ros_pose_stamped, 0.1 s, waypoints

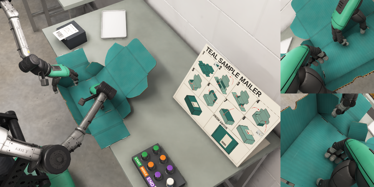R 480 -54 837, 2 0 -100, 2 100 0, 51, tips 15 15 124, 21 80 125, 3 80 125, -12 81 122, -27 83 109. L 378 50 905, 0 -1 -100, -100 -2 0, 78, tips 15 0 124, 21 -93 125, 4 -94 126, -13 -94 121, -27 -95 107. Base. Camera 244 -849 1947, 30 53 -79, 86 -51 -1
right_pose: {position: {x: 0.4804, y: -0.0538, z: 0.8374}, orientation: {x: 0.008, y: 1.000, z: 0.001, w: 0.008}}
right_gripper: {position: 0.0507}
right_thumb: {thumb_x: 0.0151, thumb_y: 0.0146, thumb_z: 0.1244}
right_index: {index_x: 0.0208, index_y: 0.0801, index_z: 0.1254}
right_middle: {middle_x: 0.0035, middle_y: 0.0804, middle_z: 0.1251}
right_ring: {ring_x: -0.0121, ring_y: 0.0812, ring_z: 0.1218}
right_little: {little_x: -0.0273, little_y: 0.0825, little_z: 0.1093}
left_pose: {position: {x: 0.3784, y: 0.0502, z: 0.9048}, orientation: {x: 0.713, y: -0.701, z: 0.003, w: 0.005}}
left_gripper: {position: 0.0783}
left_thumb: {thumb_x: 0.0146, thumb_y: -0.0002, thumb_z: 0.1244}
left_index: {index_x: 0.0207, index_y: -0.0932, index_z: 0.1253}
left_middle: {middle_x: 0.0043, middle_y: -0.0937, middle_z: 0.1256}
left_ring: {ring_x: -0.0128, ring_y: -0.0936, ring_z: 0.1214}
left_little: {little_x: -0.0274, little_y: -0.0948, little_z: 0.1071}
base: {forward: 0.0000, left: 0.0000, turn_left: 0.000}

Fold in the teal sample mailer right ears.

right_pose: {position: {x: 0.4780, y: -0.0561, z: 0.8176}, orientation: {x: 0.009, y: 1.000, z: 0.000, w: 0.003}}
right_gripper: {position: 0.0530}
right_thumb: {thumb_x: 0.0161, thumb_y: 0.0136, thumb_z: 0.1244}
right_index: {index_x: 0.0208, index_y: 0.0848, index_z: 0.1255}
right_middle: {middle_x: 0.0045, middle_y: 0.0804, middle_z: 0.1250}
right_ring: {ring_x: -0.0121, ring_y: 0.0813, ring_z: 0.1219}
right_little: {little_x: -0.0273, little_y: 0.0829, little_z: 0.1093}
left_pose: {position: {x: 0.4027, y: 0.0491, z: 0.8535}, orientation: {x: 0.712, y: -0.699, z: -0.040, w: 0.047}}
left_gripper: {position: 0.0791}
left_index: {index_x: 0.0208, index_y: -0.0940, index_z: 0.1255}
left_middle: {middle_x: 0.0044, middle_y: -0.0938, middle_z: 0.1256}
left_ring: {ring_x: -0.0128, ring_y: -0.0938, ring_z: 0.1214}
left_little: {little_x: -0.0276, little_y: -0.0944, little_z: 0.1071}
base: {forward: 0.0006, left: 0.0000, turn_left: 0.000}
